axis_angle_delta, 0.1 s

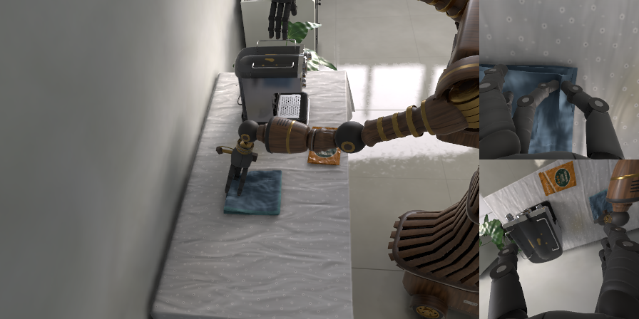R 666 26 520, 0 0 -100, 0 100 0, 126, tips 0 -75 145, 23 74 147, 0 74 147, -23 74 147. L 784 307 30, 30 9 -95, 29 -96 0, 1, tips 0 12 146, 23 -82 143, 0 -7 149, -23 -82 143. Camera 150 1282 1290, 37 -59 -71, -90 -42 -12

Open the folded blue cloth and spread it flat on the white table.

right position: 0.0 0.0 0.0
left position: -0.9 -0.8 2.0; rotation: 0.07 -0.32 -0.95 5.2; gripper: 0.0; thumb: 0.0 -0.9 -0.4; index: 0.0 0.0 0.0; middle: 0.0 1.3 -0.6; ring: 0.0 0.0 0.0
